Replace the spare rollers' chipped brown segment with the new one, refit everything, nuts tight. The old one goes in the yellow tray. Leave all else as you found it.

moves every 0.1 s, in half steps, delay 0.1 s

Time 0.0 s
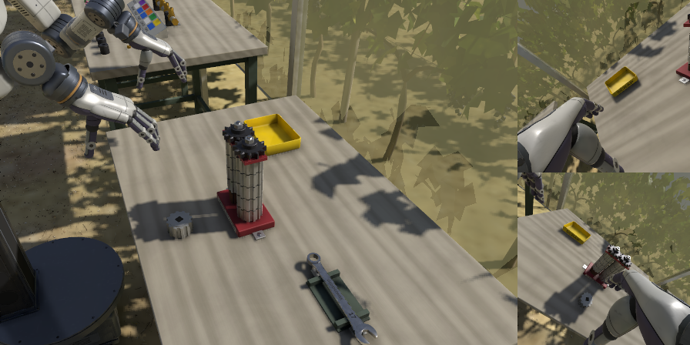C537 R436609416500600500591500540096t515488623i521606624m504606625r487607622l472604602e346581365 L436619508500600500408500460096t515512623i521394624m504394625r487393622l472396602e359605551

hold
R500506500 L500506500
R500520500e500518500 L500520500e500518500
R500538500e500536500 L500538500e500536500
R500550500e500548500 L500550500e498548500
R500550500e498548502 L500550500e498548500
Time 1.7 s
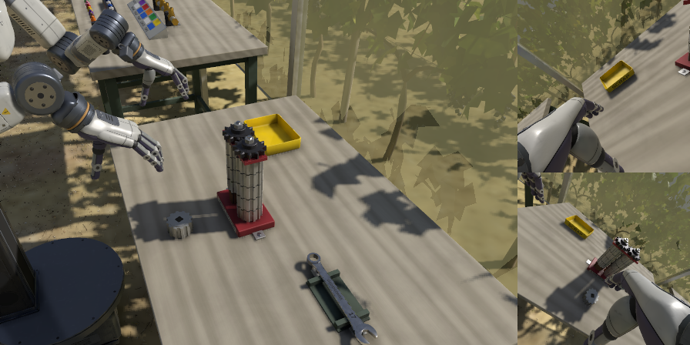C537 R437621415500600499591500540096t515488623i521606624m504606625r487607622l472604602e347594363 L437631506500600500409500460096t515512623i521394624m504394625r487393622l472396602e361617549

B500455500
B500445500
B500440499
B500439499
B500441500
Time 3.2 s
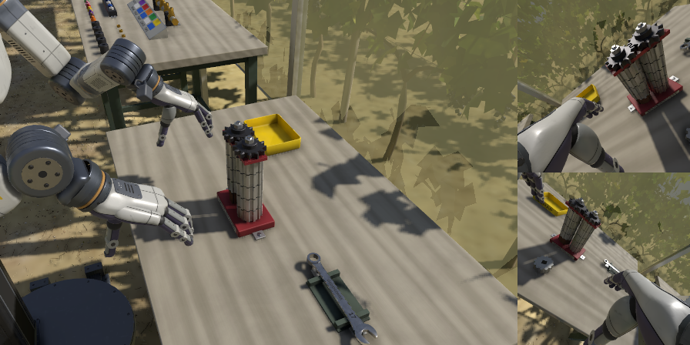C537 R457622368500600500592500540096t515488623i521606624m504606625r487607622l472604602e367594316 L458631459500600500408500460096t515512623i521394624m504394625r487393622l472396602e381617502

hold
hold
hold
Ri499500500m500490500r500497501
Ri497500500m500466493r500476499l501488505
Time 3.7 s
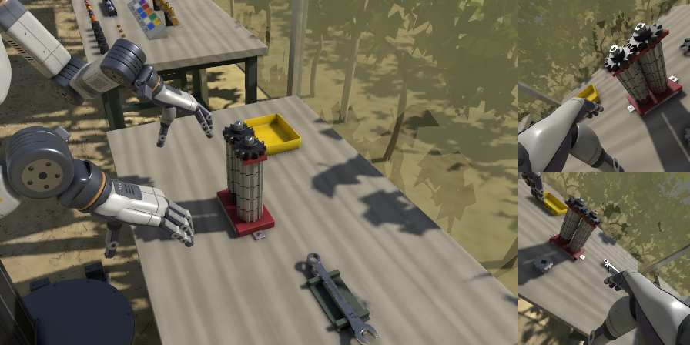C537 R458622367500600500592500540096t515488623i521606624m504606625r487607622l472604602e367594316 L458631459500600500408500460096t515512623i521394624m504394625r487393622l472396602e381617502

Ri495500500m501445471r501442481l505457504
Ri495500500m502450457r502440455l507437481
Rm502472461r502461450l505449456
Rm501491479l503477457
Rm501497492r501499488
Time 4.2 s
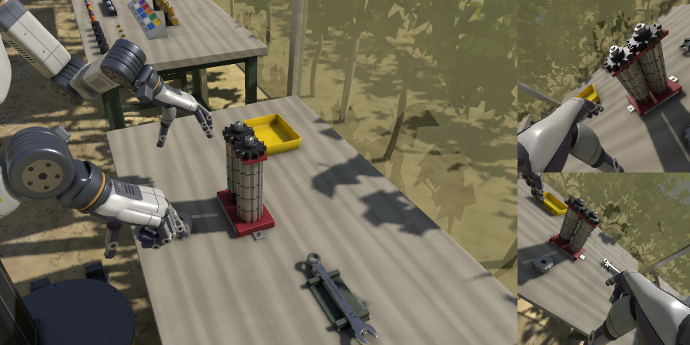C537 R458622367500600500592500540071t515488623i515605624m506544580r489540573l478537569e367594316 L458631459500600500408500460096t515512623i521394624m504394625r487393622l472396602e381617502

Rm500500494l500501491
Rr501500498l500501497
Rr500500498l500500498
Rr500500496l501500499 Lr500502500
Li501500500m501500500r500520501l501508504
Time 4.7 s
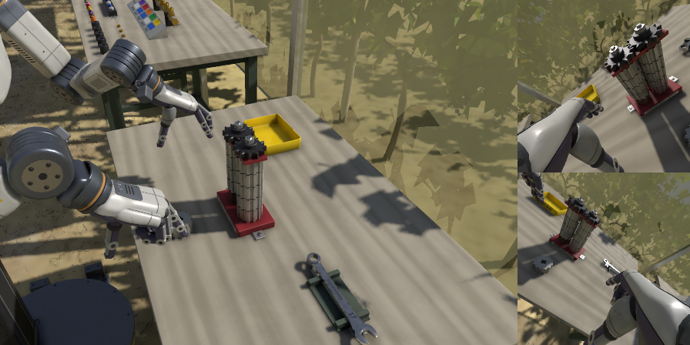C537 R458622367500600500592500540072t515488623i515605624m506544574r490540568l479539560e367594316 L458631459500600500408500460096t515512623i521394624m504394625r487393622l472396602e381617502

Li502500500r501552487l503537506
Lm502500500r502563458l507561486
Li502500500r502543447l507555457
Lr502515460l504527453
Lr501502485l501504471
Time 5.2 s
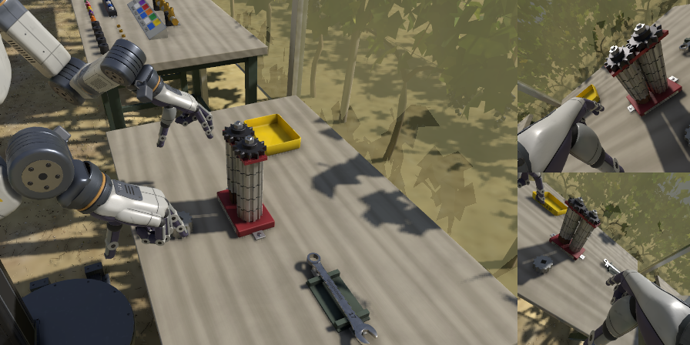C537 R458622367500600500592500540072t515488623i515605624m506544574r490540566l479539560e367594316 L458631459500600500408500460096t515512623i524395624m506394625r490460572l479462570e381617502

Lr500500498l500500493
Lr500500497l500500497
Rt500501501i500498501 Lt500499500i500501500m500501500l500500498
R517492507500508500500t500512501i500483499 L505488510496498498500t500488501i500515501m500512500
R547482520500520500500 L514472529489494493500
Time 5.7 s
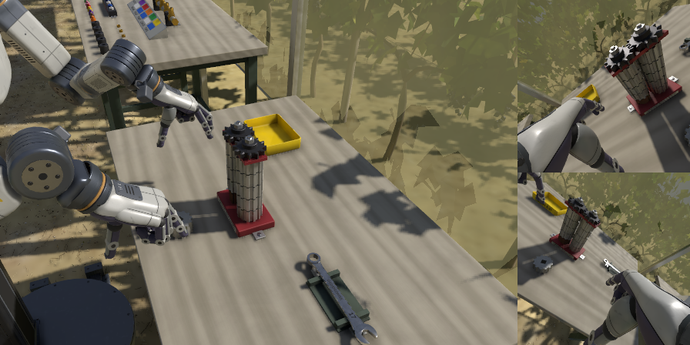C537 R458622367500600500592500539067t515490623i515600625m506544574r490540566l479539560e369594316 L458631459500600499409500459096t515509624i524399625m506397625r490460567l479461560e381617502

R577470536500534500500t500514501i500487496 L526454548479490488500t500487501m500512500
R596462550500544500500i501487483 L533442561473488486500t500495500m500505500e495492538
R594458560500548500500t500504498i501489485e684504509 L533440563473488484500i500501500m500501500e504480556
R577464564500544500500t500506493i501490488e676468502 L528444556477488484500t500493500i500504500m500503500r500500498l500500499e509470569
R559470565500540500500t501510485i501491497e658458513 L524450550479490486500t500499500i499500500m500502500r500500499l501500500e507470563
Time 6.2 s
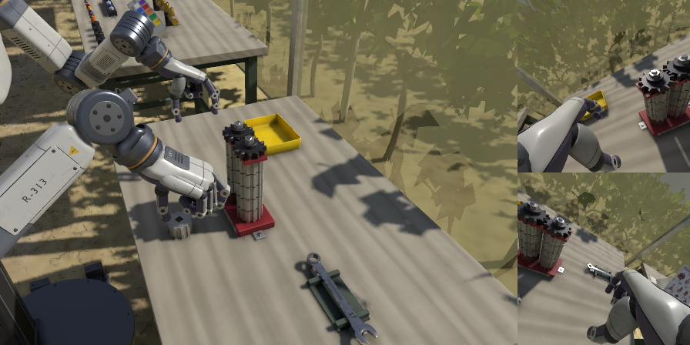C537 R477614378500600500600500509041t515504624i516577609m506544574r490540566l479539560e398599317 L465619471512598482412502452074t515498624i524410625m506408625r490460566l479461560e381616510

R547474568500538500500t501510484i501495500 L524450548479490488500i500499500e501478542
R538478577500538500500t501510488i501495500 L524452548479490488500r500500501e496488526
R533480587500536500500t500510494i500497500 L524454548479490488500
R527480584500530500500t501510498i500497500e594518602 L523460544483492489500
R520482574500526500500t500503499i501494498m500500499r500500499l500500499e600452550 L519464538485492491500
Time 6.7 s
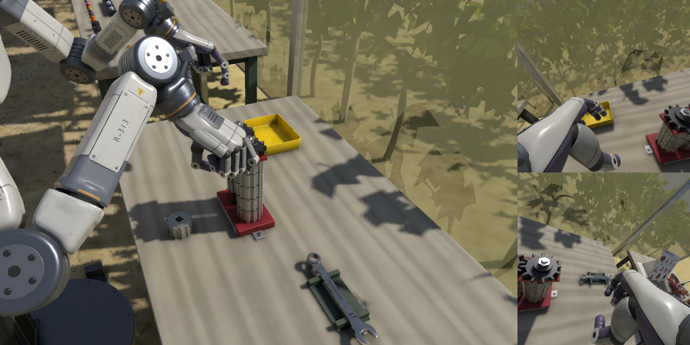C537 R488608399499600500597500474018t517522607i517569608m506544574r490540566l479539560e436599337 L472606483525591466417501444072t515497624i524410625m506410625r490460566l479461560e381610521

R517486564500524500500t500499500i500499500m500500501r500501500l500501500e608396511 L516468531487492491500
R518488554500524500500t500502500m500500501e604372506 L516468529487492491500
R518490556502524500500t500501499i500499500e592378525 L514472527489494491500
R519488562502526500500t500508498i501492497m500500497r500500497l500500498e583388547 L514476527489496493500
R519488566502526500500t500502500i500501500m500500499r500499500l500499500e571402564 L512480525490496495500
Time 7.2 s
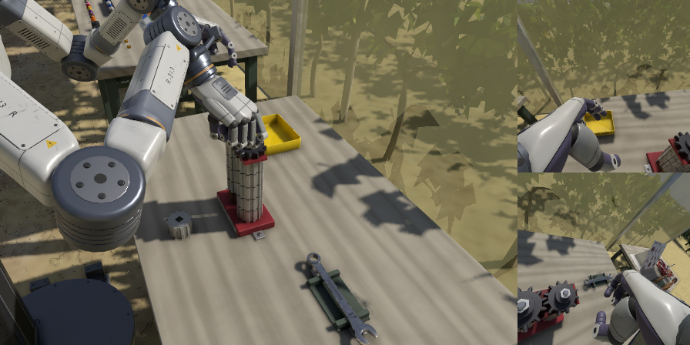C537 R492605412500600500590500456015t517525606i517566607m506544575r490541566l479540560e456578342 L476598489533585459421501439072t515497624i524410625m506410625r490460566l479461560e381610522

R519488566500526500500e558418573 L510480521490496495500
R517498560500524500500m500500502e542444574
R514508549500520500500e527472562
R508510531500512500500e515488539 L500500500
hold
